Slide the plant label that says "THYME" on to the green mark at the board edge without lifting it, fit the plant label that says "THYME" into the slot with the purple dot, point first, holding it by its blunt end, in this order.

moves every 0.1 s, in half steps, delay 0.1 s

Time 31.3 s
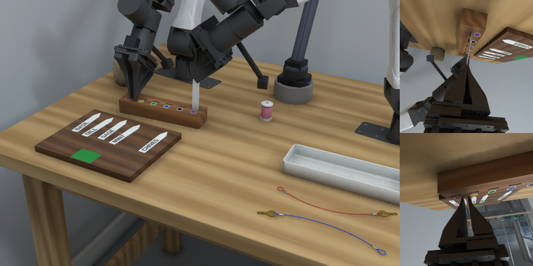C529 R465630524473580446590502457009 L502611513431565532454495411000

hold
hold
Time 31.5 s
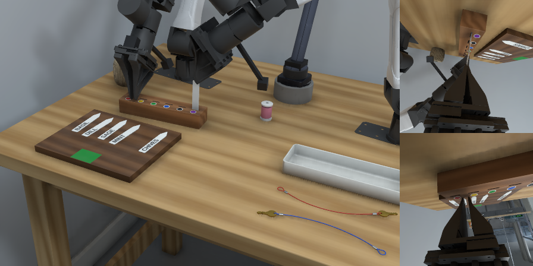C529 R465630524473580446590502457009 L502612513431565532454495411000

L499508498502500499513
hold
hold
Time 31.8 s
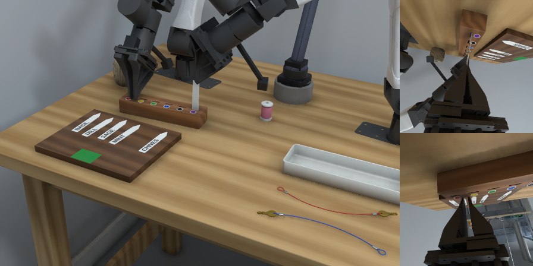C529 R465630524473580446590502457009 L502612513431565532454495411009

hold
L502506499
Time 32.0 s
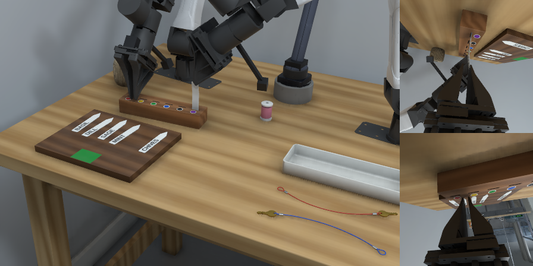C529 R465630524473580446590502457009 L502612513431565532454495411013

L506504498
L509504496
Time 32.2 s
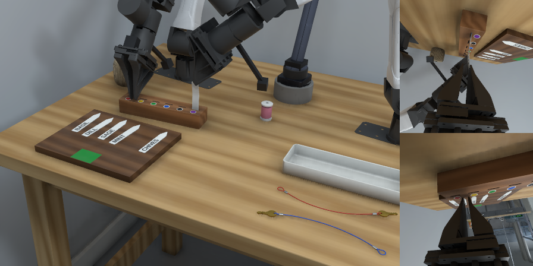C529 R465630524473580446590502457009 L502612512432565532454495411013

L517500493
L522500490
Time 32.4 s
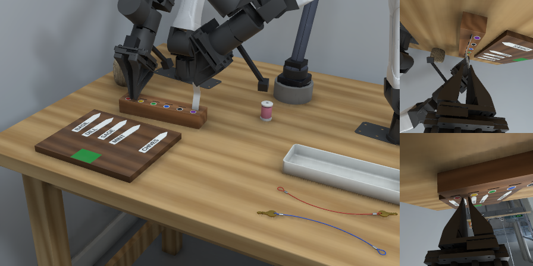C529 R465630524473580446590502457009 L502612512432566532454496411013

L522500490
L522502490
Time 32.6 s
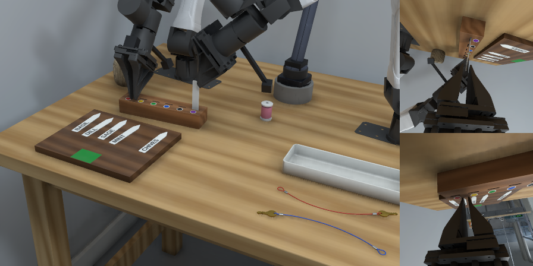C529 R465630524473580446590502457009 L504613511432566532454496411013

L522504490
L522504490
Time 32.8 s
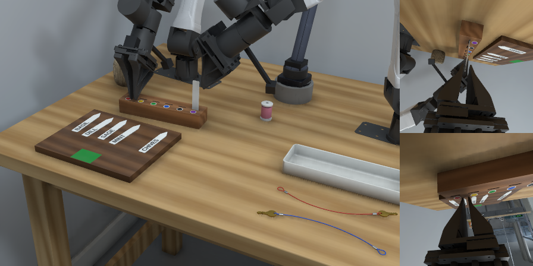C529 R465630524473580446590502457009 L506613511432566532454496411013

L519504492
L515502494
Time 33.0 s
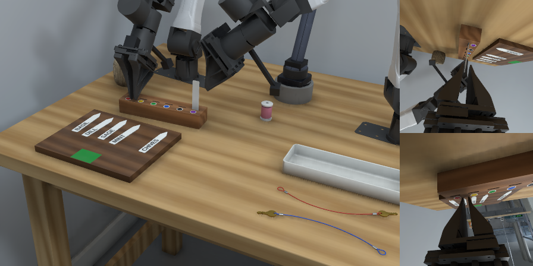C529 R465630524473580446590502457009 L509614509432566532454496411013

L509500496
hold
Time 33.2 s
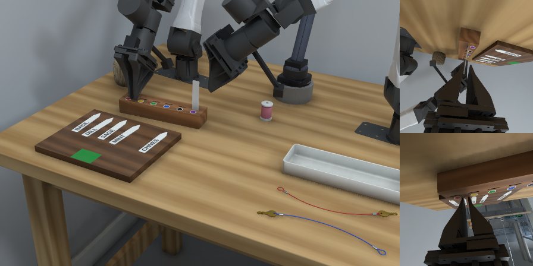C529 R465630524473580446590502457009 L510614509432566532454496411013

hold
hold
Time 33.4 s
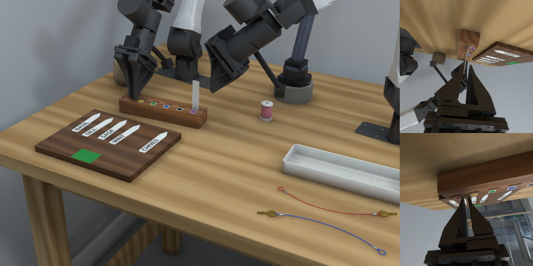C529 R465630524473580446590502457009 L511615509432566532454496411013

R509518520511500495500 L508488494498500501516
R507504514508500497518 L520476491498500501532
R503480508504500499500 L536464485
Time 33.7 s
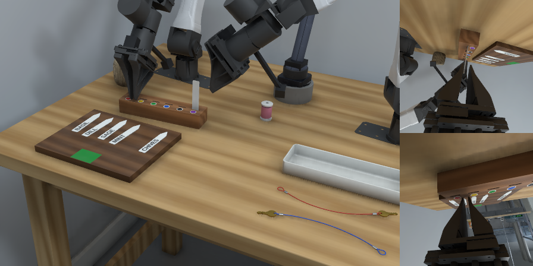C529 R465629524473580446590502456009 L511614508432566532454496411020

R493454497500500500527 L545460481
R484430487496498501500 L539466486
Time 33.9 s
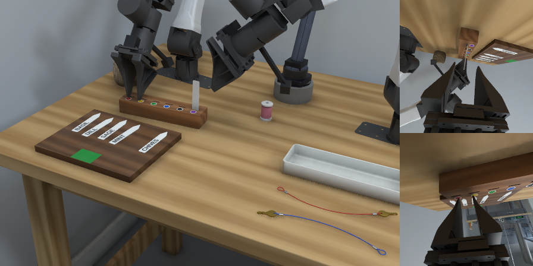C529 R465629525473581448590502456026 L513612508432566531454495411045

R477422484 L528478491
R478434489
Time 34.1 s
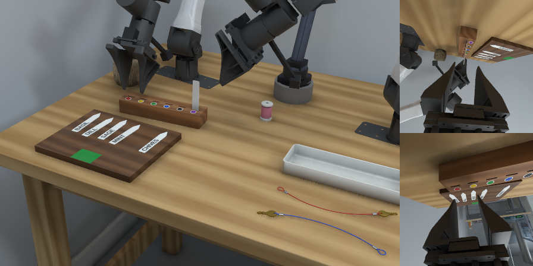C529 R464622524473580447590502457045 L518607505431566531454495411045

R485452493 L508498497
R492476498500500500500
